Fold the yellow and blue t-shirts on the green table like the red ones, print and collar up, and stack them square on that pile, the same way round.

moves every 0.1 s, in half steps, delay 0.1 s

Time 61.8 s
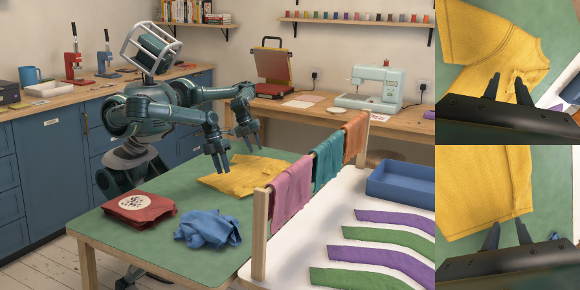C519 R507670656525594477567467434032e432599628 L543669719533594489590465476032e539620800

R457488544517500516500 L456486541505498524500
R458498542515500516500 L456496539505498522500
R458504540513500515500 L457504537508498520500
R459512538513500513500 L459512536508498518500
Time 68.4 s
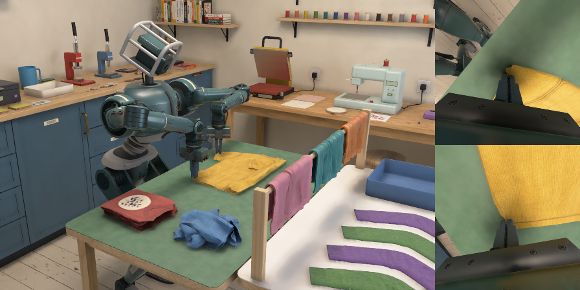C519 R479686679500600500584500446002e431606626 L503686751499600500600501497004e534629820

hold
hold
R500496500502500502500 L500488502502504500500
R500490500503500503500 L500476502502508500500
R502486498503500505500 L502466498503510503500
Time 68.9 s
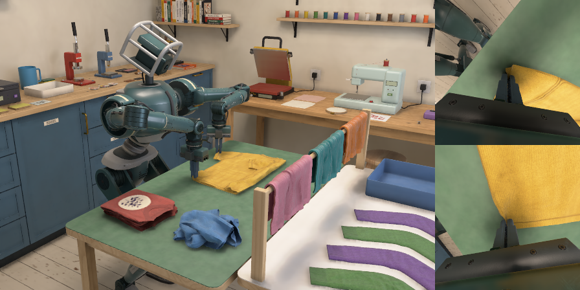C519 R479685679498600501584502446002e431606625 L503683751499600501600501494004e534628820

R502484498503500505500 L505464495505512503500
R504484499505500507500 L508460494505514505500
R505482497505500507500 L512458492505514505500
R507482495505500507500 L517456489507516506500
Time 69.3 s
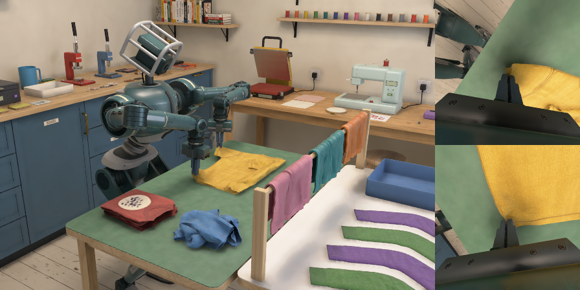C519 R479682678494600504584507446002e431606626 L505676750496600505599505485004e535624817

R510480494505500507500 L524454485507518506500
R512480492506500510500 L529454480506518508500
R512480491506498510500 L534454479506518508500
R515482489506498510500 L539456474506520508500
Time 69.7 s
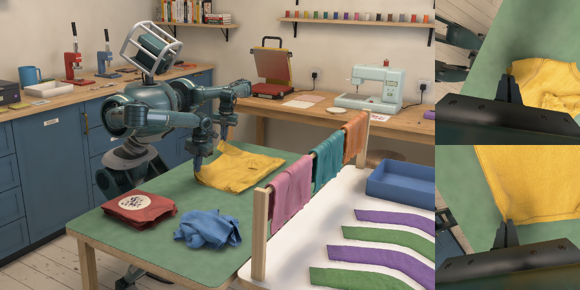C519 R482678677488599508583514447002e432605626 L511666746492599510596511473004e536621812

R519482488506500510500 L546460469506522508500
R522486486506500510500 L551468466506522510500e507478461
R522488486506500510500 L553472465506520510500e504466464
R522490486508500510500 L557478464505520507500e501458459
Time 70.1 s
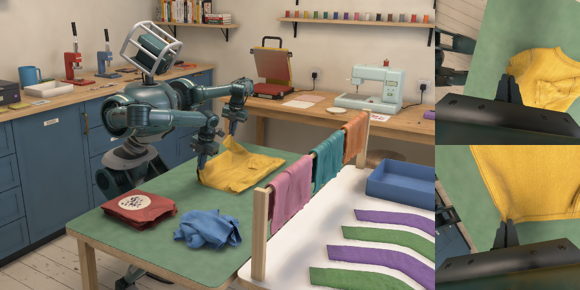C519 R486675674481597512582522448002e434606627 L521659739487598516589519459004e538616804

R524492485508500510500 L560484462504522509500e500458457
R524496483506500510500 L562492461504522509500e499464451
R524498485506500510500 L560500460504522509500e498472444
R524502485506500510500 L560508462504522509500e499484442
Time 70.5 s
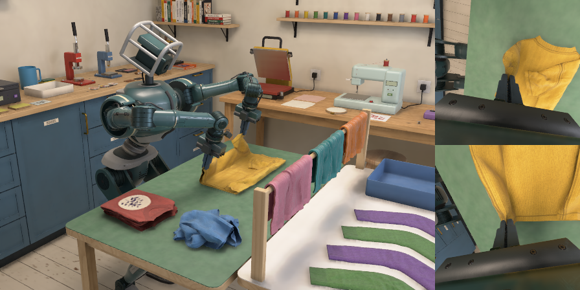C519 R491673671474595517580531449002e438608629 L534656731482596522580527447004e538608794

R522504484506500510500 L557516464504522511500e497488440
R522508486506500510500 L553524465504522511500e496492438
R519510488506500510500 L548528468504522511500
R517512489506500510500 L543534473504520509500
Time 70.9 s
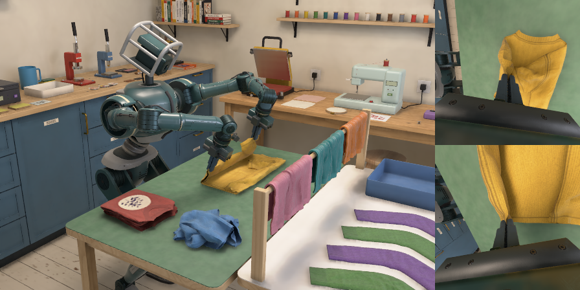C519 R496675668467592521578539450002e444611632 L545661724478593528568535436004e537607781

R514514491506500510500 L538538476504518509500
R512516492506500510500 L532540478502518511500
R510516492506500508500 L526542483502518511500
R508518494505500507500 L519544488502516511500
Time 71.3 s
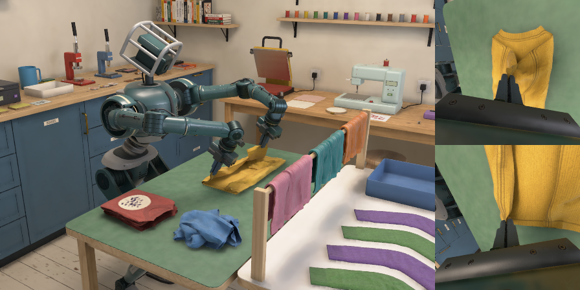C519 R498678666461589525575546452002e448615634 L552669719474591533556542429004e537614770

R507516495505500507500 L514542491502514509500
R505516497505500507500 L512538494502514509500
R502514498503500505500 L507536495502512509500
R500514500503500505500 L505532497501510506500
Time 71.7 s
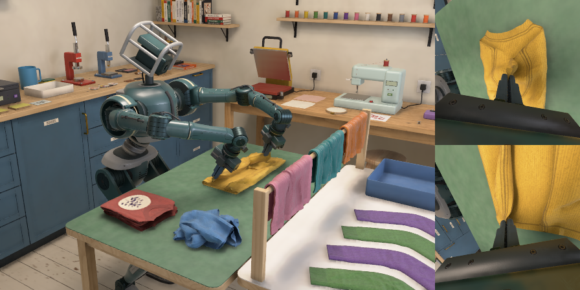C519 R499681666457586527573551454002e450618636 L555677718471588537546546424003e535620764

R500512500503500505500 L502528498501510504500
L502516498
hold
L500500500
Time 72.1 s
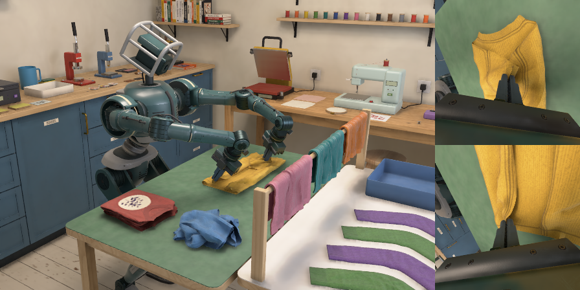C519 R499683666455585529572553454002e451620636 L555681717471588539542548423003e535622761

hold
hold
L500500500500500502500
hold
hold
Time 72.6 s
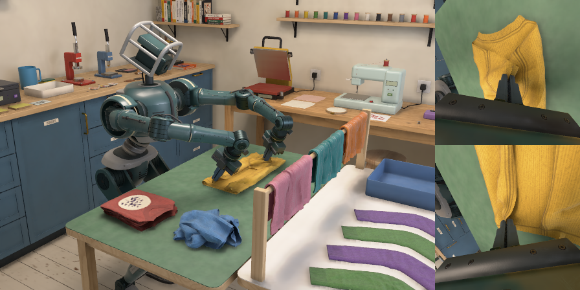C519 R499683666455585529572553454002e451620636 L555681717471588538542548423003e535623762

hold
R505502497502500502500 L500502498
R507504495503500505500 L503506497
R509506496503500505500 L505508495
R507506495 L507506495
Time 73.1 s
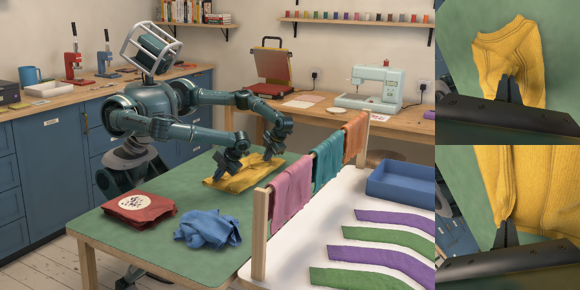C519 R500683665454584530570555455002e453621638 L555682717470588538542548423003e534623760

R505502497502500502500
L500502498
R500500500 L500502500
hold
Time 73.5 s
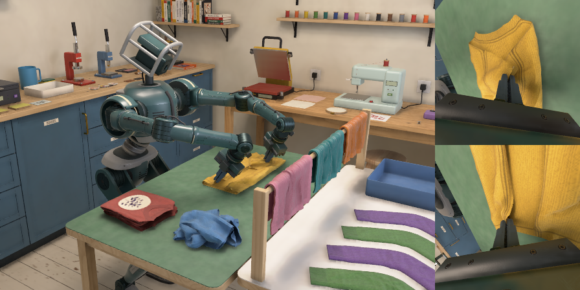C519 R501684664453583530570556455002e454622639 L556682716471588538542548423003e534624759

hold
R500500500500500500534 L500500500500500500533
hold
hold
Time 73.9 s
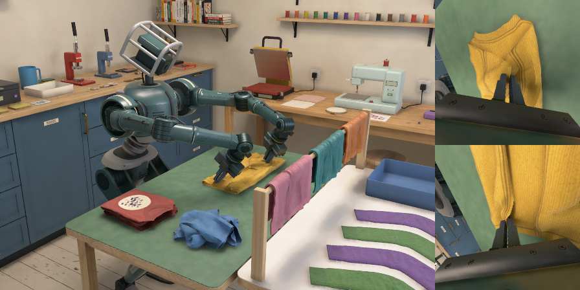C519 R501684664453583530570556455013e454622639 L556682716471588538542548423018e534624759

hold
hold
hold
hold
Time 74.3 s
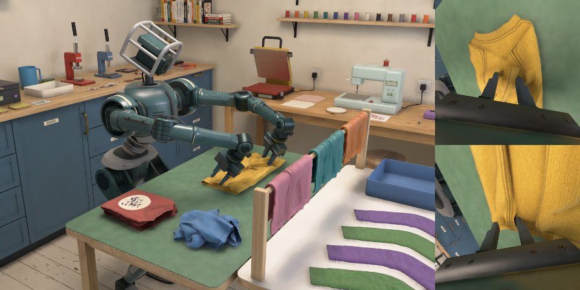C519 R501684664453583530570556455036e454622639 L556682716471588538542548423036e534624759

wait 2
R503500497498500498500 L503500497498500498500
R508500492 L504500493497502497500
R513498489497500495500 L506498491497502497500
R517498489495500495500 L509498490495502497500
R517498489495500493500 L511496488495502497500e495490495
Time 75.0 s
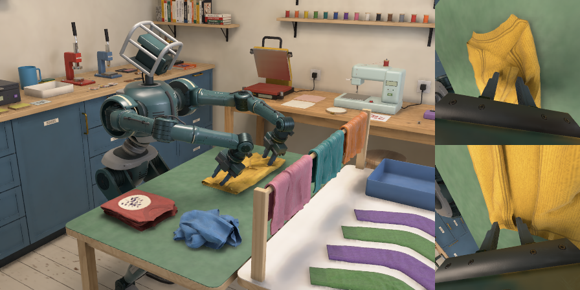C519 R503684663455584529571554454036e455621639 L557682715473589537542545421036e534624759

R519498490495500493500 L511496488493502496500
R517496489494500490500 L513494489493502494500
R516494491494500490500 L515494489493502494500
R514490493492504490500 L515490489491504494500
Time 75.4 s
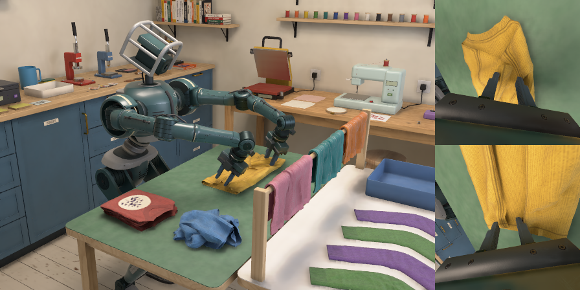C519 R507683661460588526574548453036e455620640 L560681713476591533542540419036e533622758

R513488495490508490500 L514488491489508493500
R510476500487514487500 L516478493487514495500
R511464507483518486500 L519468496485518495500
R513452513481522483500e481450494 L519460498485518495500
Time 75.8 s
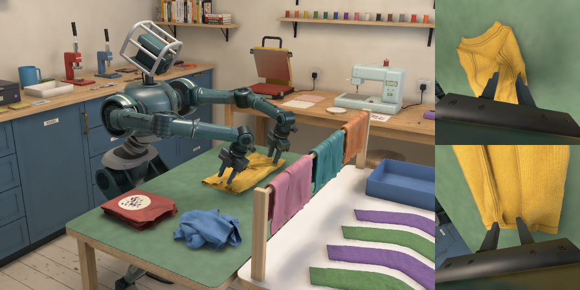C519 R510678660471594520573535442036e452614638 L563677711483595525536530412036e534619761

R516446518481524483500e484444500 L520458501483518494500
R514446520481524483500 L518460502483520492500
R513454523483522486500 L518468504485520493500
R514464528485524484500 L514482509487524495500
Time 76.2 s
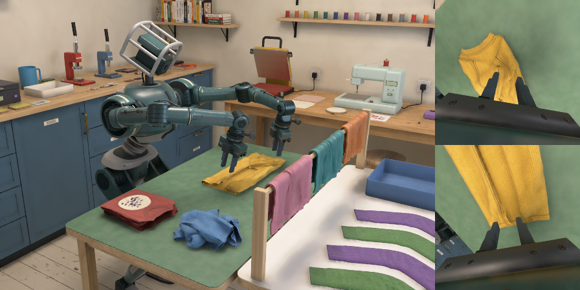C519 R513668664484598511566519428036e449603638 L567669711490598517525519405036e536614768

R514474530489526483500 L512494511489530495500e509490535
R511478531494528482500 L511498517491534496500e508492537
R509482533496528483500 L512500519491534494500e508494539
R506484538495528485500 L515502524491532494500e506496544
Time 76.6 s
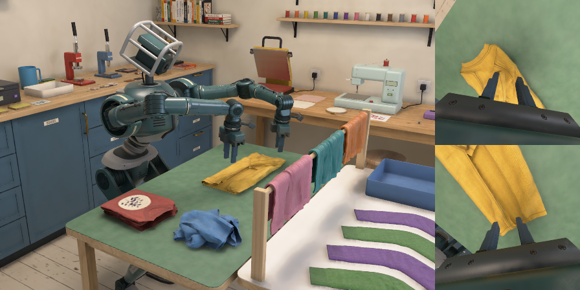C519 R515663670497600506553506415036e447598639 L569668714496599510505511401036e538612776

R505484542495526485500 L515500526493532496500
R504486544495526485500 L514498528493532496500
R504490544495524485500 L516500528493530496500
R504492544495522487500 L518500529493528494500
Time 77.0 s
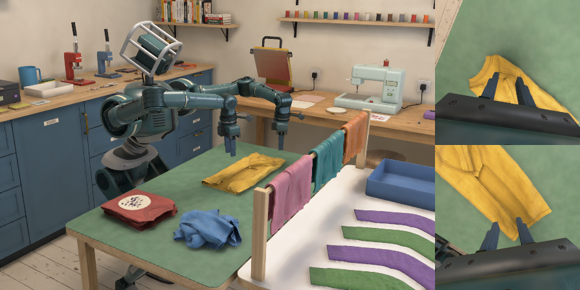C519 R516659680511599501534497406036e446592642 L573668720502600504479504402036e539612785

R502494544495522487500 L516500528493526496500
R501494541497520487500 L514500528495524497500
R501496539496518489500 L512502527497522497500
R500498535498516491500 L513502523497520497500
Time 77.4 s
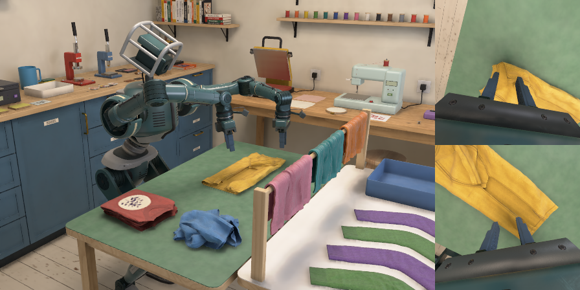C519 R517658688519598496521492402036e447587646 L576668725505600499464501407036e539613793

R501498531498514491500 L512500521495518497500
R501500521497510493500 L507500514497512497500
R500500510 L503500507
hold
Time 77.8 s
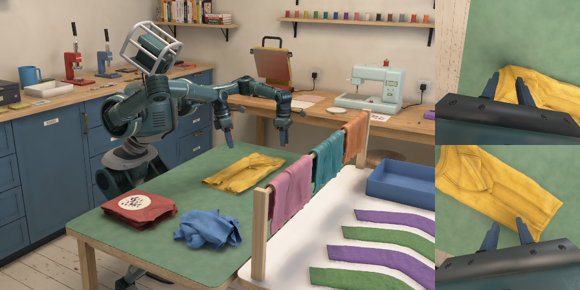C519 R517658694524597492512489401036e448585650 L578668729506600496453499412036e539614797

hold
hold
L498500498
L497500495 B500502500
L495500493 B500504500
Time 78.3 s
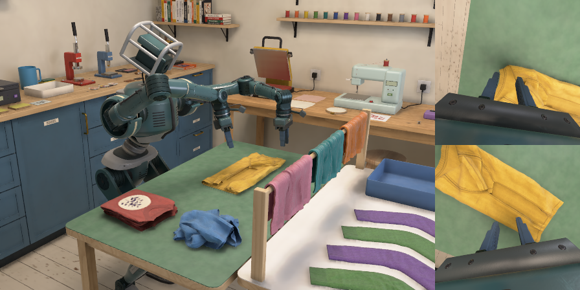C519 R517658694524597493512490401036e448585650 L577668729506600496454500411036e539614797

L494500492 B500506500
L492500488 B500507500
L489500483 B500509500
L487500483 B500510500
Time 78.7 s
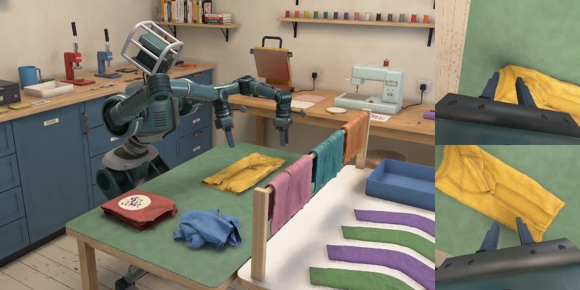C519 R518658696524597493512490401036e450585652 L577668729506600496454500411036e540614798

L486500480 B500512500
L486500478e499492485 B500513500
L484500478 B500514501
L483500476 B501515501
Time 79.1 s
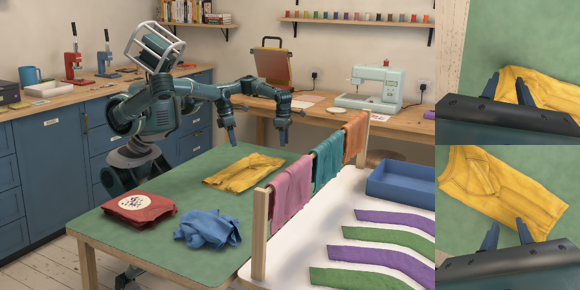C519 R521658700524597493512490401036e453585657 L577668729506600496454500411036e543613800

L481500475 B501516500
L481500473 B500516500
L482500471 B500517500
L481500473 B500517500
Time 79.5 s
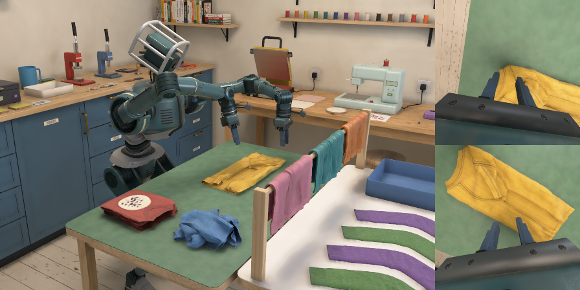C519 R525658706524597493512490401036e457585662 L577668729506600496454500411036e547613802

L482500471 B500517500
L481500473 B500517501
L481500473 B501516501
L483500476 B501515500
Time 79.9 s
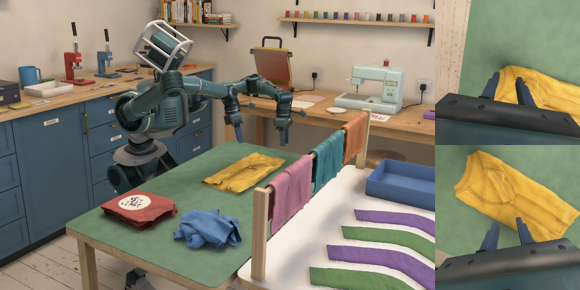C519 R529658712524597493512490401036e461585668 L578668729506600496454500411036e551613803

L483500476e498494481 B500515500
L483500478e498494481 B500514500
L486500480e497496485 B500513500
L488502481500500502500e498498483 B500511500
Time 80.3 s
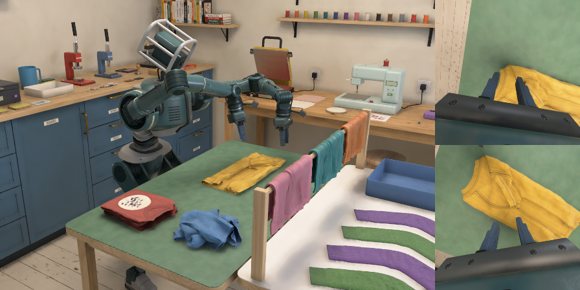C519 R532658717524597493512489401036e465584673 L578668730506600496454500411036e554612804

L489500483 B500510500
L491498486 B500509500
L492500488 B500507500
L494500492 B500505500
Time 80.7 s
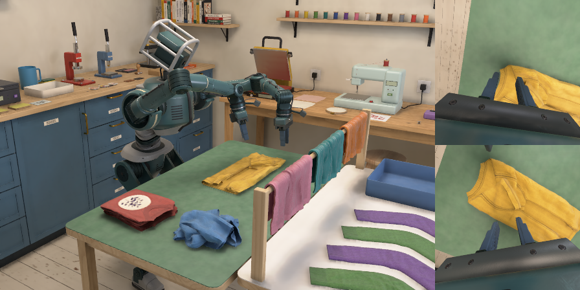C519 R535658721524597493512489401036e467584676 L578668730506600496454499411036e556612805

L495500495 B500503500
hold
L500500498
hold
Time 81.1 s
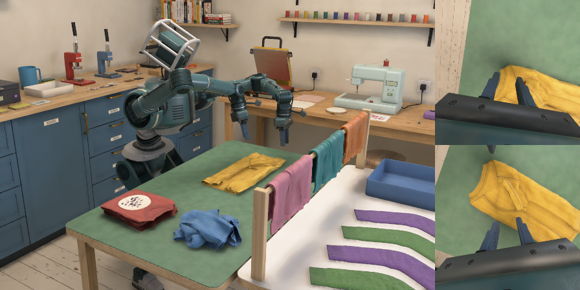C519 R535658721524597493512490401036e467584677 L578668730506600496454499411036e556612805

hold
hold
R504500509500506498500 L500502500
R509502516501514494500 L498504498500502500500
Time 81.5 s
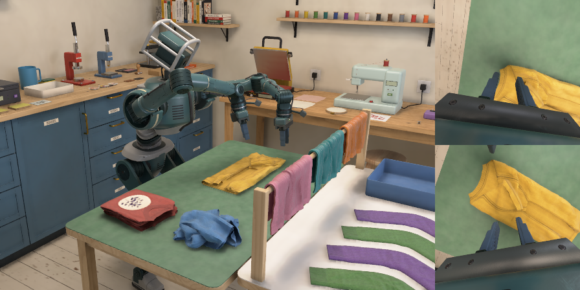C519 R535658722524597493510490401036e467584678 L578668729506600496454499411036e556612805

R513504523502520492500 L498508498
R514506528502524492500 L497508497502502500500
R515508532504526491500 L497510497502504502500
R517512535505528489500 L497510497
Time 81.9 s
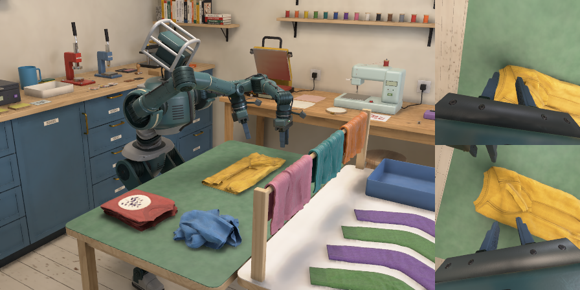C519 R539659728529595490491492401036e471583683 L577670729505600497452499412036e556613804

R519514535503530488500 L498510498500504500500
R518516537503532488500 L497510497500504500500
R518518537503532488500 L497512497502504500500
R518522537503530488500 L497512495502504500500
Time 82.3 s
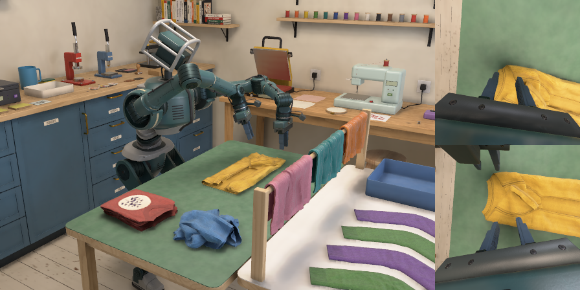C519 R542663736534593484468496405036e476582693 L576672728504600497449500414036e556614803

R519526535502526490500 L497510495
R519532533502522492500 L497510497500504502500
R518534531501520494500 L497510497
R517534526499518494500 L498508498502502502500
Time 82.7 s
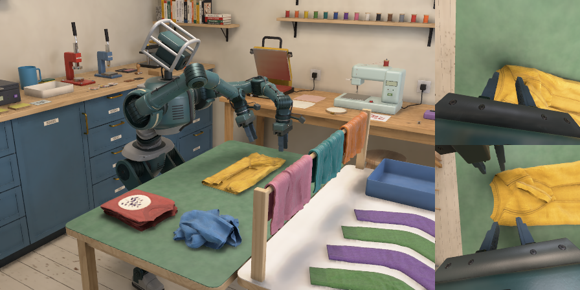C519 R546669743536591480454498411036e481585703 L576674728503600497447500415036e556615802

R514530522499516494500e522522530 L498506498502502500500
R511526517501512496500e521530515 L498506498
R506516510500506498500e512522503 L498504498500502500500
R501506504500502498500
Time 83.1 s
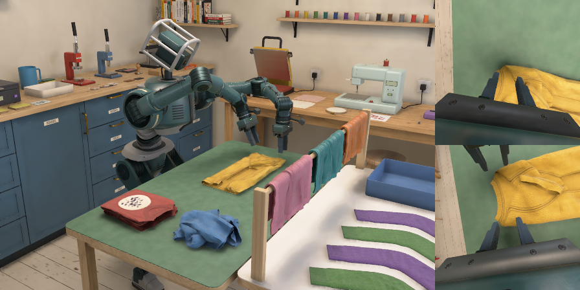C519 R548674746537590477446500416036e485590707 L576676727503600498446500416036e556616801

hold
hold
R504506501500500500503 L504504501500500500503
R508512502e509520496 L506512501
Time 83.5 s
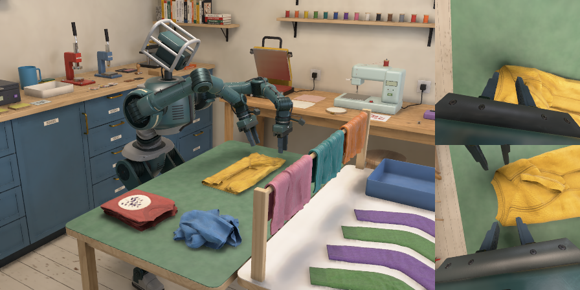C519 R548674746537590477446500416037e485590707 L576676727503600498446500416039e556616801

R509516504e514530493 L507518504
R511518505e513530495 L510520502
R509522504e513528499 L510522502
R507526504e512528501 L506524501
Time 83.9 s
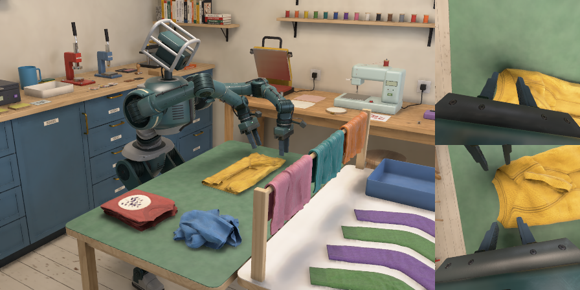C519 R550678747537590476446500416039e488596706 L577680728503600498446500416039e556618801

R506526501e511530496 L504524501
R504524501e510528494 L502524500
R502524500e508526494 L500524500
R500522500e508528494 L500522500
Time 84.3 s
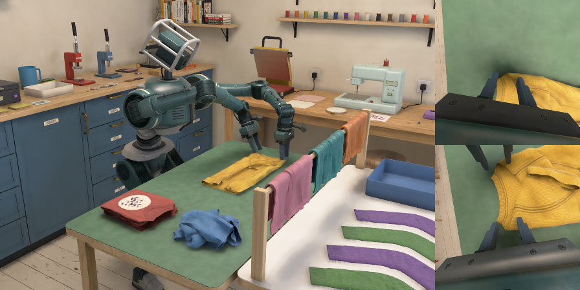C519 R551684748537590477446500416039e490602705 L578685728503600498446500416039e556620801

R498520500e506526493 L500520500
R500516500e504520493 L500516500
R500510500
hold
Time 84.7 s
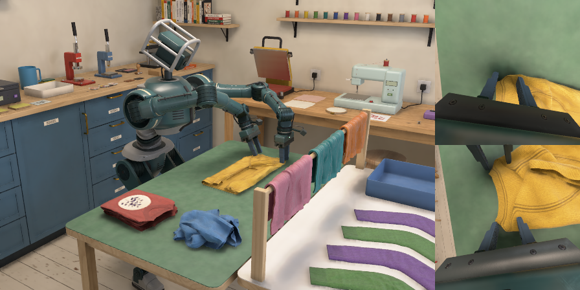C519 R551687748537590476446500416039e491606704 L578687728503600498446500416039e556622801

hold
hold
R500504500500500500461 L500504500500500500461
hold
hold
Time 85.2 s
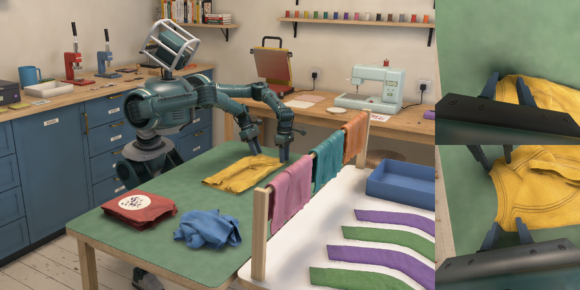C519 R551687747537590476446500416026e491606704 L578688727503600497446499416030e556622801

L502504502
hold
hold
hold
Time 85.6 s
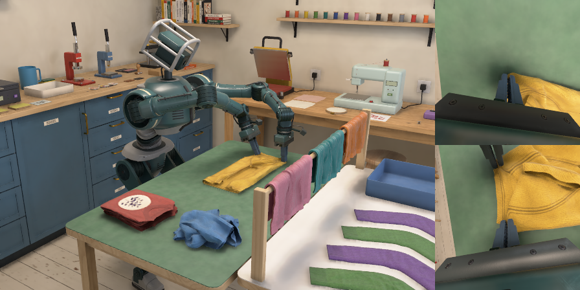C519 R551687748538590476446500416003e491606704 L578687728503600497446499416003e556622801

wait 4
R498494500 L500496500
R498484498 L500484500
R498474498 L498472498
R497466497 L497466497
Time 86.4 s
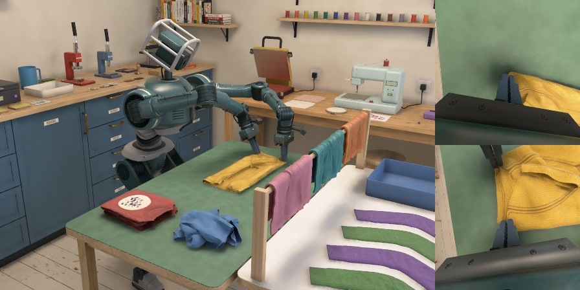C519 R551685747537590476446500416003e490604703 L578685728503600498446500416002e556621801

R497464497 L497464495
R497464495 L497464497
R497468497 L497468497
R498476500 L498476498
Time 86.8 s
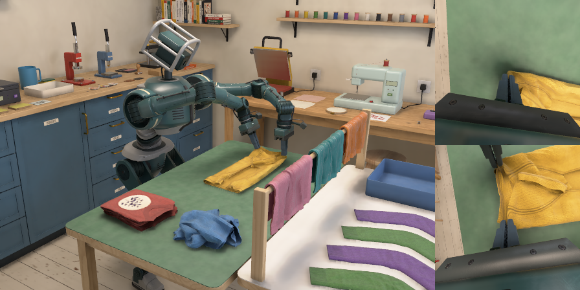C519 R550676747537590476446500416003e489600702 L577677727503600498446500416002e556618801

R500486500 L498486498
R500496500 Le498490498
hold
hold
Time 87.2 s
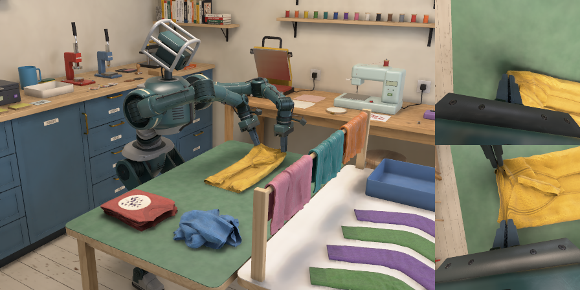C519 R550675746537590476446500416003e488599701 L577675727503600498446500416002e556616800

hold
R497484495502500500500 L499482496
R494466490504500501500 L494464490502500498500
R489450485506500501500 L489448485505500497500
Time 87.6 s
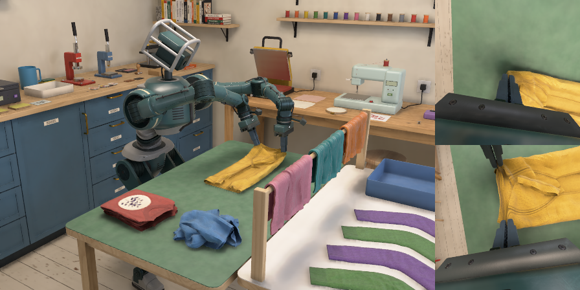C519 R550672746537590477446501416003e487598699 L577673726503600498446500416002e555614799

R487444483508498502500 L486446482505500497500
R484442480508498502500 L484442480505500495500
R481444477510498500500 L481444477507500495500
R477450474511498498500 L479448475510500494500
